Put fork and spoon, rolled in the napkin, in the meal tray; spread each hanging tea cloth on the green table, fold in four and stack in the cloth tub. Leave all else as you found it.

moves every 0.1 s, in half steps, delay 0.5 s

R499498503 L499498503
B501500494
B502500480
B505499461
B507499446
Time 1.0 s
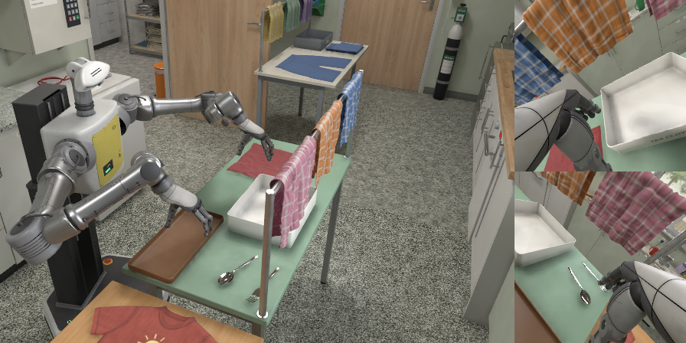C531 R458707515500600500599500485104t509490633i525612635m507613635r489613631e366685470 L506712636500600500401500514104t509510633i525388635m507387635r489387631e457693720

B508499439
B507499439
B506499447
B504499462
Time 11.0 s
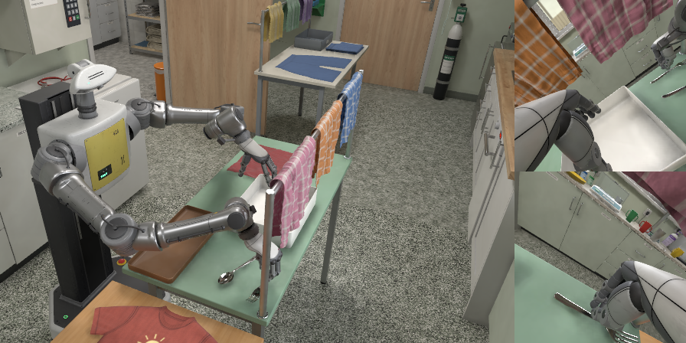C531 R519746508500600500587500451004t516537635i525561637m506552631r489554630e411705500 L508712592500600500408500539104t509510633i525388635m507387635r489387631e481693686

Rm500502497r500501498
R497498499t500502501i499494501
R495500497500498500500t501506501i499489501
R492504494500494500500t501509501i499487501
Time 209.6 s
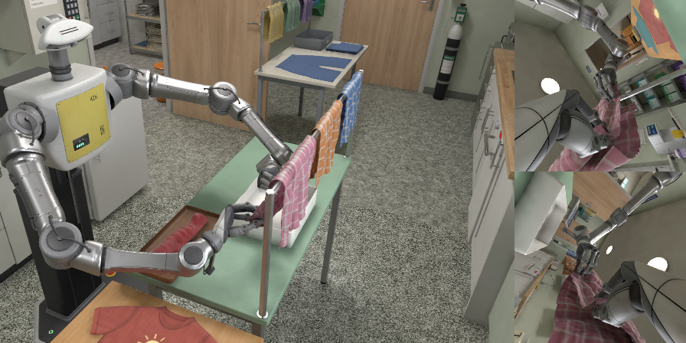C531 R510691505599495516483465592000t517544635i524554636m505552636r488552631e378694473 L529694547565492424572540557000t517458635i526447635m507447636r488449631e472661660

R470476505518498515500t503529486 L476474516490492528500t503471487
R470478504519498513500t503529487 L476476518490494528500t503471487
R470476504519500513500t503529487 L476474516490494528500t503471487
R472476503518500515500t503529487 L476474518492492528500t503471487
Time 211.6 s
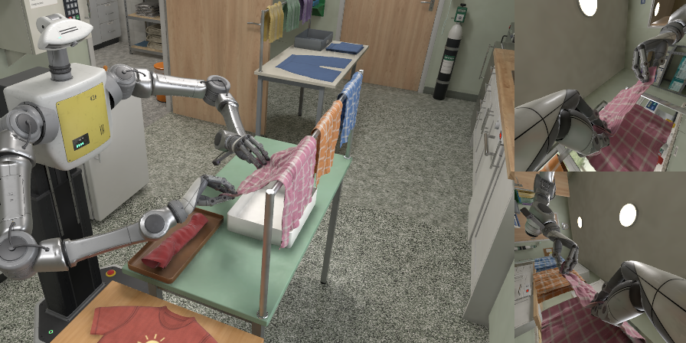C531 R489675510593527523507422563000t518546634i525555636m505553636r488552631e358693461 L511676559570530435509586549000t517457634i526446636m507445637r488449631e464665688

R484478503512502511500t503528487 L488478508495498516500t503472487
R478468509518502517500t503528487 L478466509493500525500t503472487
R475466514519502519500t503528487 L474462511490502528500t503472487
R475464514521502518500t503528487 L476460510490502528500t503472487
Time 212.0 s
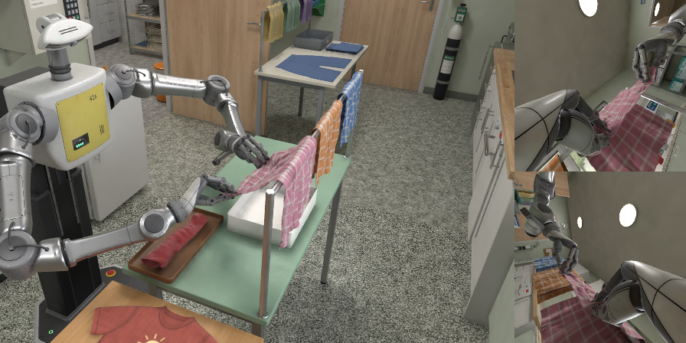C531 R489675511593527523507422563000t518546634i525555636m505553636r488552631e358693461 L511676559570530435509586549000t517457634i526446636m507445637r488449632e464665688

R477464512521502520500t503528487 L478460509490502528500t503472487e499476511
R477460507521502520500t503528487 L478460509490502528500t503472487e499472515
R477460507521502520500t503528487 L477460512488504527500t503472487e497474516
R475458508521502518500t503528487 L477458514488504527500t503472487e495480516
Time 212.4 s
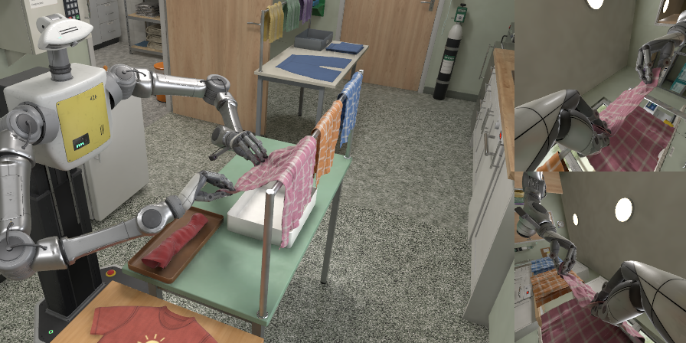C531 R486671512591533525514418556000t518546634i525555636m505553636r488552631e356692460 L508672559565537433498588547000t517457634i526447635m507446637r488449631e463663690

R474456511523502518500t503528487 L477454514485504526500t503472487e495480512
R476456510523504520500t503528487 L477454512485504526500t503472487e495480512
R476454510523504520500t503528486 L477454512487504525500t503472487
R476452510521504518500t503528487 L477452512488504527500t503472487
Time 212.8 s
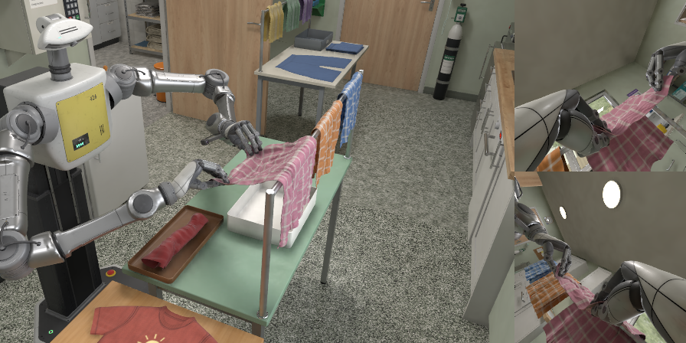C531 R482664514586541530527414543000t518546634i525555636m505553636r488552631e354690459 L503665561555545429480589541000t517457634i526446636m507446637r488449631e462658694

R475450508523506518500t503528487 L477450512487504525500t503473487
R477450507523506520500t503528487e518498505 L477448512489504525500t503473487
R478448509523506520500t503528487 L478448511489504525500t503473487
R478446509523506518500t503528487 L478444511490506522500t503473488
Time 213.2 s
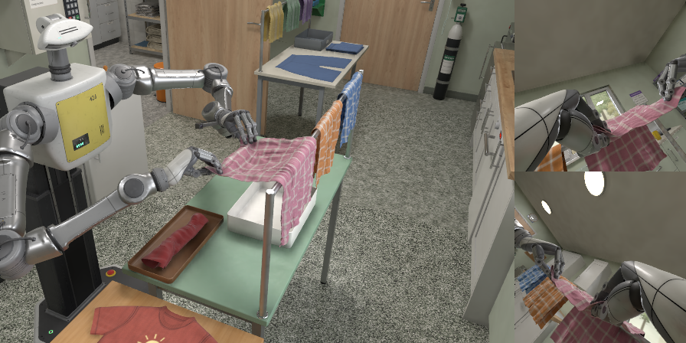C531 R477656516580548536540413528000t518546634i525555636m505552636r488552631e354689459 L498656563544547423464587533000t517456634i526446636m507446637r488449631e461653698

R478444509524508515500t503528487 L478444511494506519500t503473488e492458515
R479444507524508515500t503528487 L478442511495506518500t503473488e490450514
R479442507524508515500t503528487 L480440511495504518500t503473488e489448512
R481444506525508517500t503528487 L482442508498506520500t503473488
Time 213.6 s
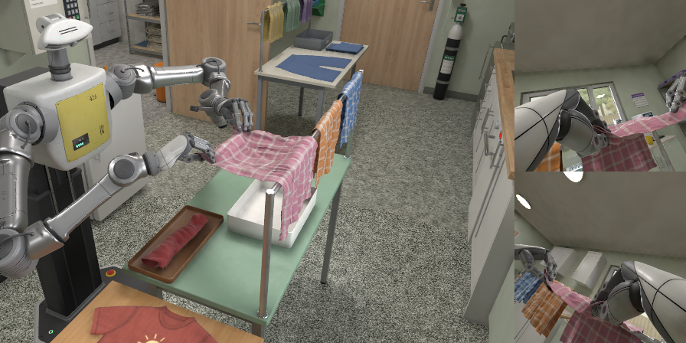C531 R472646518575552541552416512000t518546634i525555636m505552636r488552631e357688459 L493646565533548418449582527000t517456634i526447635m507446637r488449631e459646701

R483438506526508515500t503528487 L484438507499506517500t503473488
R485446505525508513500t503527487 L485444507501506515500t503473488
R487450504522508510500t503527487 L487448506501506510500t503473488
R489460506518506509500t503528487 L489458506501506508500t503473488
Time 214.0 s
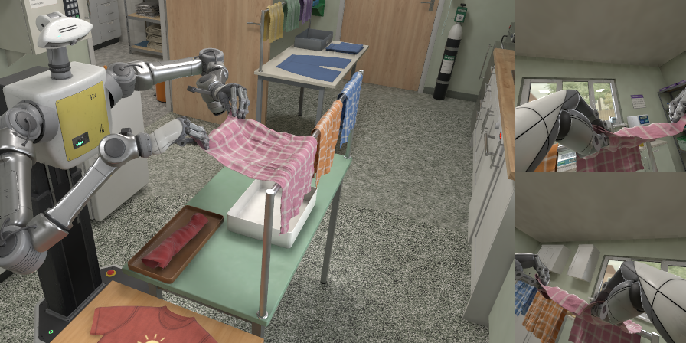C531 R468635520571553547562422495000t518546634i525555636m505552636r488552631e363685459 L489635567522547415439575526000t517456634i526447635m507446637r488449631e457637704

R492470502511504507500t503528487 L493468504502504506500t503473488
R494482502506504504500t503527487 L494480502501502504500t503473488
R496490499503502501500t503527487 Lt503473488
Rt503527487 Lt503473488
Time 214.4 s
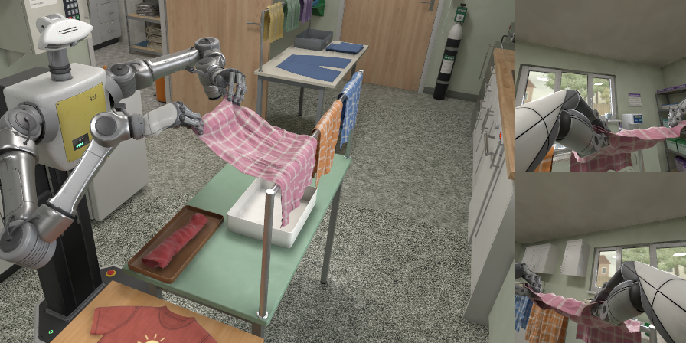C531 R465624521568552552569431478000t518546634i525555636m505551636r488552631e369680460 L486624569513549414431567528000t517456634i526446636m507446637r488449631e454627706

Rt503527487 Lt503473488
Rt503527487 Lt503473488
Rt503527487 Lt503473488
Rt503527487 Lt503473488
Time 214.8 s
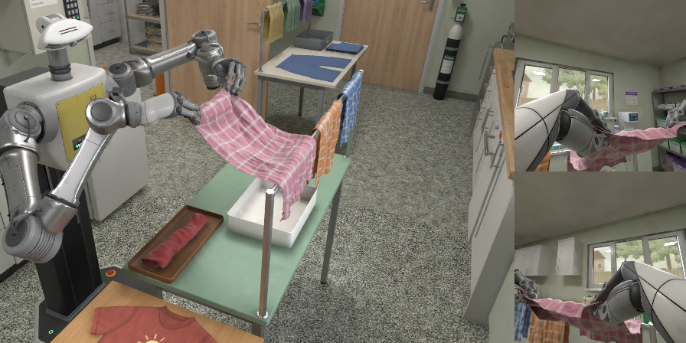C531 R464618522567551554571436471000t518546634i525555636m505551636r488552631e372677460 L485618569508550414430564531000t517456634i526446636m507446637r488449631e452623707

Rt503527487 Lt503473488
Rt503527487 Lt503473488
Rt503527487 Lt503473488 B495500500
Rt503527487 Lt503473488 B483500500
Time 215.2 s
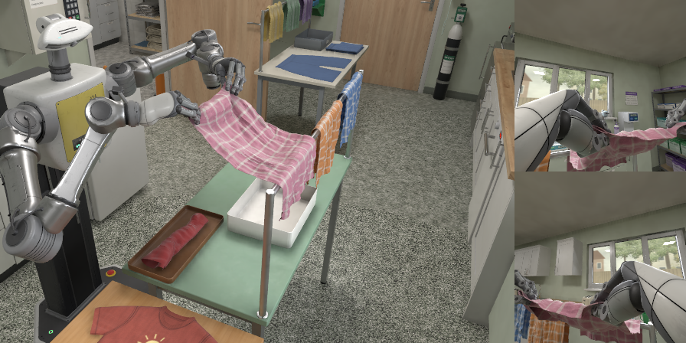C531 R464618522567551554571436471000t518546634i525555636m505551636r488552631e372677460 L485618569508550414430564531000t517456634i526446636m507446637r488449631e452623707

Rt503527487 Lt503473488 B468500500
Rt503527487 Lt503473488 B455500500
Rt503527487 Lt503473488 B445500500
Rt503527487 Lt503473488 B439500501
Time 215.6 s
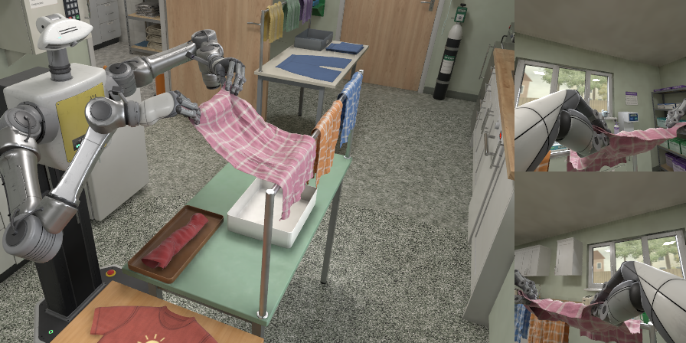C531 R464618522567551554571436471000t518546634i525555636m505551636r488552631e371677460 L485618569508550414430564531000t517456634i526446636m507446637r488449631e452623707

R500500500t503527487 Lt503473488 B437500501
Rt503527487 Lt503473488 B441500500
Rt503527487 Lt503473488 B450500500
Rt503527487 Lt503473488 B462500500
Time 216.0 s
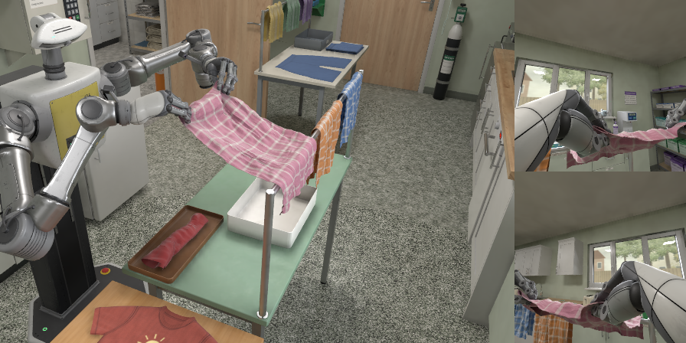C531 R452619527567551554571436471000t518546634i525555636m505551636r488552631e356677466 L472618575508550414430564531000t517456634i526446636m507446637r488449631e436622714

Rt503527487 Lt503473488 B476500500
Rt503527487 Lt503473488 B490501500
Rt503527487 Lt503473488 B499504500
Rt503527487 Lt503473488 B501511500
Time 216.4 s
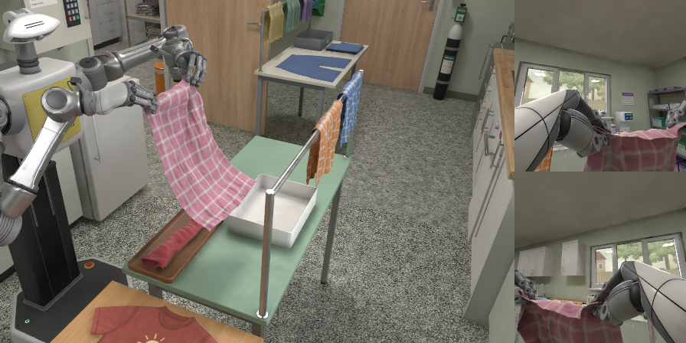C531 R428618538567551554571436471000t518546634i525555636m505551636r488552631e334677476 L448618585509550414430564530000t517456634i526446636m507446637r488449631e414623723

Rt503527487 Lt503473488 B500518500
Rt503527487 Lt503473488 B498526501
Rt503527487 Lt503473488 B498532501
R497496509500500500500t503527487 Lt503473488 B498539500
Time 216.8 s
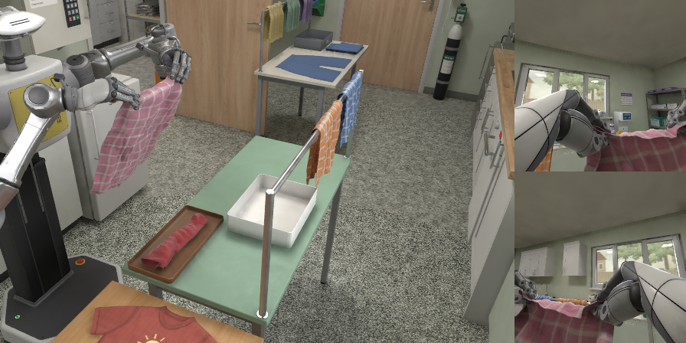C531 R420618541567551554571436471000t518546634i525555636m505551636r488552631e329677479 L441618588509550414430564530000t517456634i526446636m507446637r488449631e409623725

Rt503527487 Lt503473488 B498545500
Rt503527487 Lt503473488 B498550500
Rt503527487 Lt503473488 B498555501
Rt503527487 Lt503473488 B498560501
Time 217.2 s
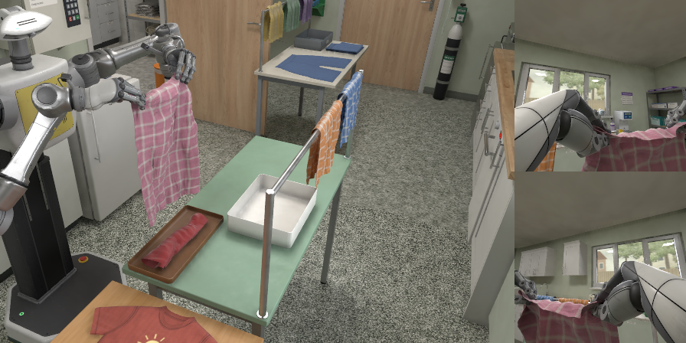C531 R424619548567550554571436471000t518546634i525555636m505551636r488552631e332677488 L444618595509551414430564531000t517456634i526446636m507446637r488449631e412623735

R496496506t503527487 Lt503473488 B497565501
Rt503527487 Lt503473488 B497569500
Rt503527487 Lt503473488 B497571501
Rt503527487 Lt503473488 B497574501
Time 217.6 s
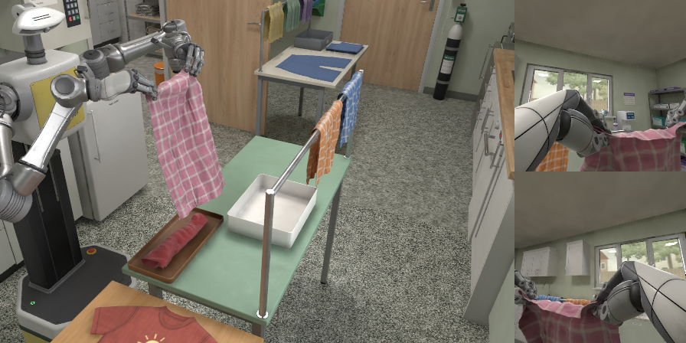C531 R431619566567550555572436471000t518546634i525555636m505551636r488552631e339677507 L451619613509550414430564531000t517456634i526446636m507446637r488449631e419623754

Rt503527487 Lt503473488 B497575501
Rt503527487 Lt503473488 B497576500
Rt503527487 Lt503473488 B496576501
Rt503527487 Lt503473488 B496576501
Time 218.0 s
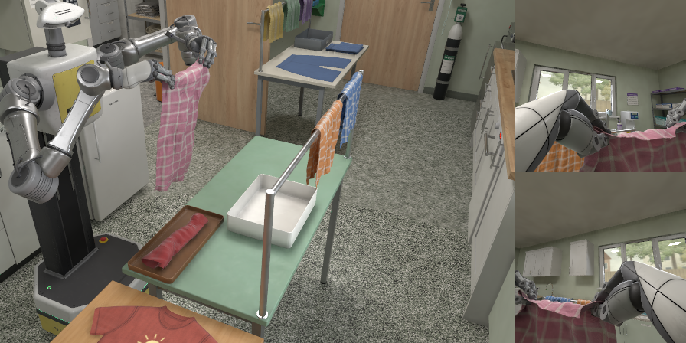C531 R440618592567550555571436471000t518546634i525555636m505551636r488552631e349677533 L460618639509550414430564530000t517456634i526446636m507446637r488449631e428623780

Rt503527487 Lt503473488 B497575501
Rt503527487 Lt503473488 B497573501
Rt503527487 Lt503473488 B497571501
Rt503527487 Lt503473488 B497568500
